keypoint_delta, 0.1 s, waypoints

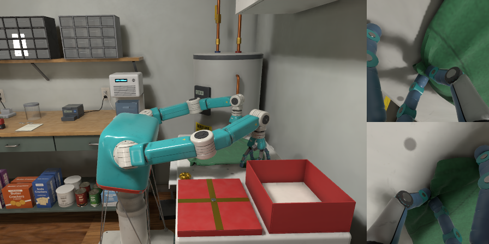R 325 512 1026, -1 100 0, -37 -1 93, 0, tips 0 -3 123, 76 0 122, 0 9 122, -75 0 122. L 308 509 1383, 0 100 -1, 24 -1 -97, 0, tips 0 5 123, 75 0 122, 0 -7 125, -76 0 122. Base. Camera 529, 0 29 96, 100 2 0

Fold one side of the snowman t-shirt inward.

R508500496502500496498500504t500534464i500500500m500457450r500500500 L511500496501500500503500500t500465464i501500500m500545439r500500500 B499500500
